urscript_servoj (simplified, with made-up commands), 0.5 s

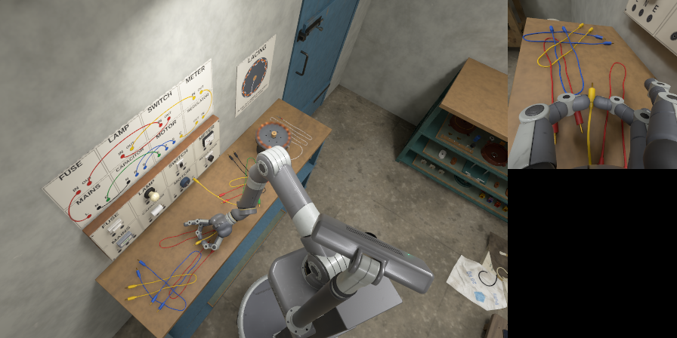R joints -8 65 9 114 -68 -59 95, 437 359 864, -8 85 -52, 97 19 16, 5, tips 0 -16 158, 30 98 175, 0 12 160, -30 104 173. Torso joints 884. Base. Camera -116 444 2381, 46 -26 -85, -39 -92 7
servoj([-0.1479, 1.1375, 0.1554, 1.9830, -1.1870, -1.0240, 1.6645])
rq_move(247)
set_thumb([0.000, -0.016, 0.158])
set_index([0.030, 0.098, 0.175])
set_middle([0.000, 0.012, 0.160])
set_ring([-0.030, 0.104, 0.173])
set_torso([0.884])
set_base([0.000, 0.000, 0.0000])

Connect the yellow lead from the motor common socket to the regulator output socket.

servoj([-0.1501, 1.0448, 0.2642, 2.1662, -0.8110, -0.9923, 1.5043])
rq_move(255)
set_thumb([0.000, -0.003, 0.150])
set_index([0.030, 0.094, 0.176])
set_middle([0.000, -0.009, 0.147])
set_ring([-0.030, 0.107, 0.171])
set_base([0.000, 0.000, 0.0002])
